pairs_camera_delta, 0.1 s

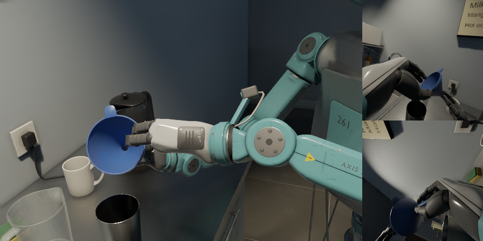R -118 55 717, -13 -22 -97, -99 3 12, 8, tips 15 34 124, 21 55 125, 4 59 126. L -54 30 593, -48 12 87, 88 10 47, 32, tips 15 -24 124, 21 -70 126, 4 -70 125. Camera 600, -8 -90 -43

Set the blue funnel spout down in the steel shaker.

R: position x=+0 y=+0 z=+0 grip=-8 thumb thumb_x=-1 thumb_y=+10 thumb_z=-3 index index_x=+0 index_y=-3 index_z=-1 middle middle_x=+1 middle_y=-7 middle_z=-3 | L: position x=-2 y=+4 z=+8 rotation rx=-0.2 ry=-0.9 rz=+0.8 grip=+1 thumb thumb_x=+0 thumb_y=+0 thumb_z=+0 index index_x=+0 index_y=+0 index_z=+0 middle middle_x=+0 middle_y=+0 middle_z=+0
